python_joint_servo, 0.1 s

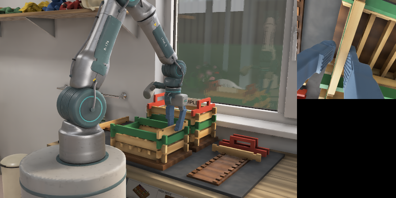R joints -7 18 125 1 37 -13, 449 57 155, -1 1 -100, -33 94 1, 20. Torso joints 200. Base. Camera -356 -987 526, 54 82 -18, 84 -55 1
arm.servo_j([-0.130, 0.318, 2.176, 0.019, 0.651, -0.224])
arm.gripper.move(0.020)
torso.move(0.200)
base.move(0.000, 0.000, 0.000)

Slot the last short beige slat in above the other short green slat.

arm.servo_j([-0.130, 0.288, 2.167, 0.018, 0.690, -0.223])
arm.gripper.move(0.026)
